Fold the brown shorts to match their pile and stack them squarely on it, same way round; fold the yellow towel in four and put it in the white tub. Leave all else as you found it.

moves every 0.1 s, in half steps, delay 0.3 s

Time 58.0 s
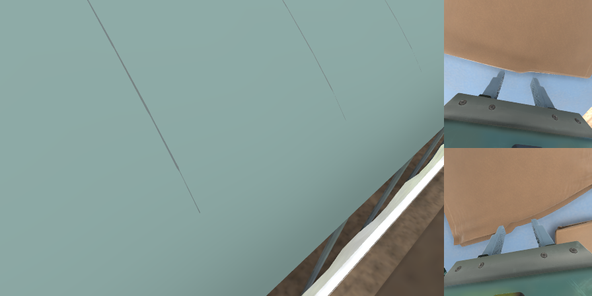C541 R527752539516598513564500423056e446699511 L574753579500600500436500577056e547703649

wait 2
R500506500 L498506498
R500514500 L498514498
R500524500 L496524497
R500530500 L496530497
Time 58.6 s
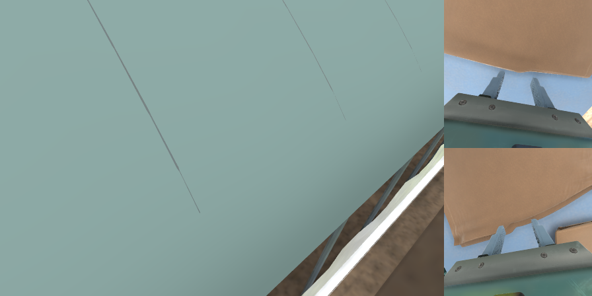C541 R527753539516598513564500423056e446699511 L574753579500600500436500577056e547703649

R498532502 L494532497
R498532502 L493530495
R498532502 L493530495
R500530500 L493532495
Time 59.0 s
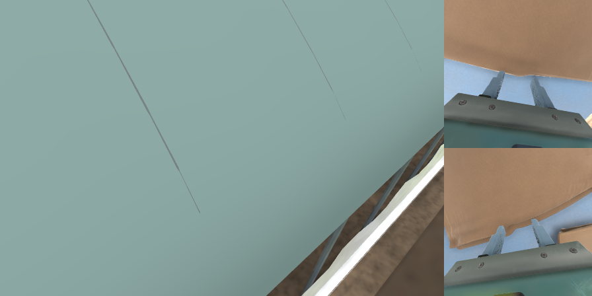C541 R527758540516598513564500423056e446703511 L573758578500600500436500577056e548705649

R500528500 L494528497
R500524500 L496524497
R500518502 L498518496
R500512502 L498514498
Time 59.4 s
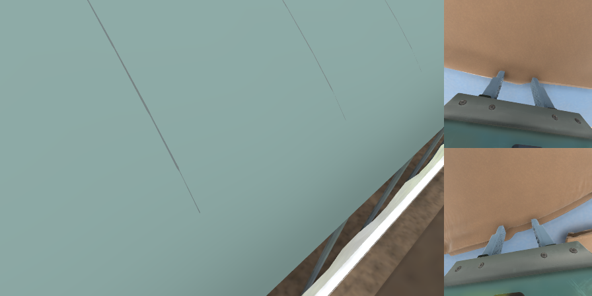C541 R527765540516598513564500423056e446706511 L572765577500600500436500577056e548707648

R500508500
hold
L500504500
hold
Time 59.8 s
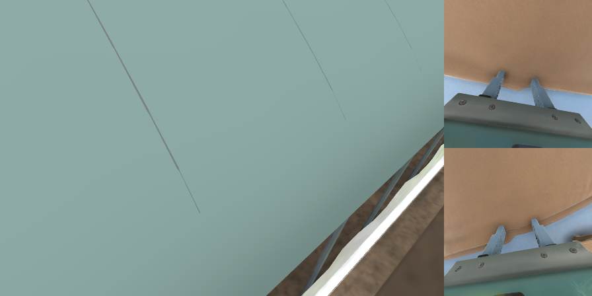C541 R527767540516598513564500423055e446707511 L571768577500600500436500577056e548707648

R500508500500500500497 L500504500500500502497
L500506500
R500506500498500500497 L500506500500500502497
hold
R502506498498500498497 L500506502502500500497
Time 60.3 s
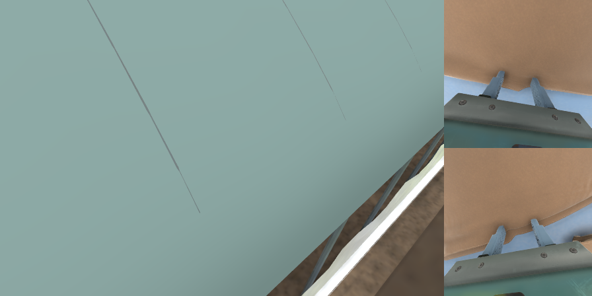C541 R526767540516598514564501423053e446708511 L571768577500600500436500577053e548707648

hold
R502508498498500500497 L500506502500500502497
L500506502500500502500
R502506498498500500497 L500506502500500502497
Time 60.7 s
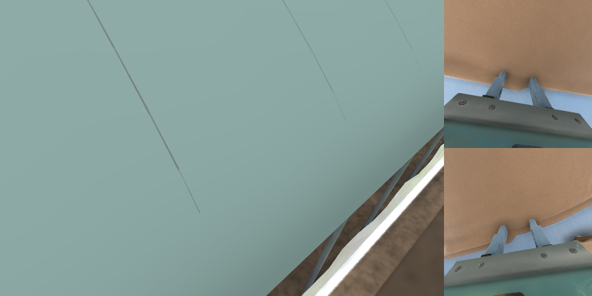C541 R526767540516598514564500423048e446708511 L571768577501600500436501577049e548707648

hold
R502506498500500498497 L500506502502500500497
hold
R502508498498500500497 L500506500502498502497
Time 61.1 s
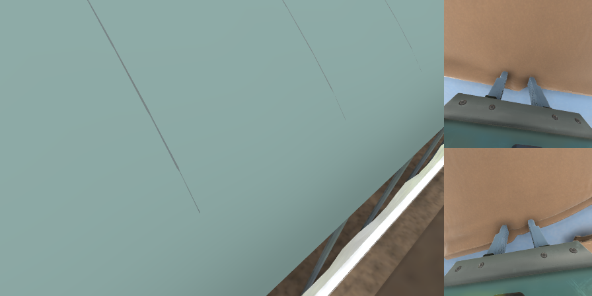C541 R526767540515598514564501423043e446708511 L571768577500600499436501577044e548707648

R502508498498500500500 L500506502500498502500
R502506498498500500497 L502506502500500502497
hold
R502508498498500498497 L500506502502500500497
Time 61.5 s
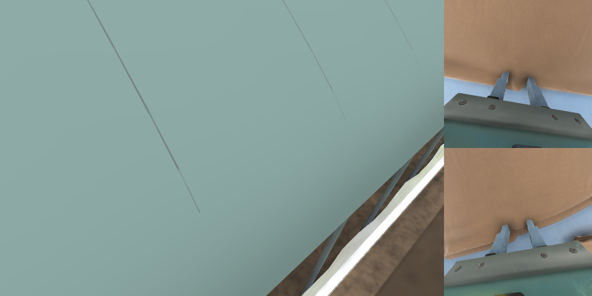C541 R526767541515598514564501423037e446708511 L571768577500600500436500577039e548707648

L500506502
R502506496498500500497 L500506502500500500497
hold
R502508498500500500497 L500506502502500502497
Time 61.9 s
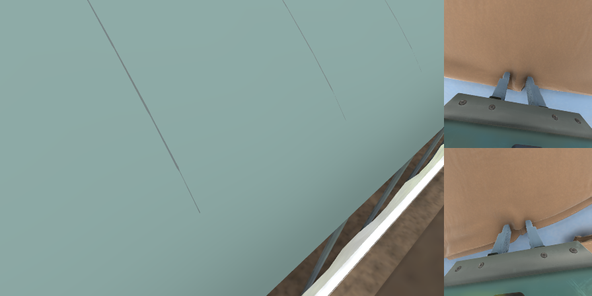C541 R526767541516598514564500423032e446708511 L571768577500600500436501577035e548707648

hold
R502506498498500498497 L502506502500500502497
hold
R502508498498500500497 L500506502500498500497
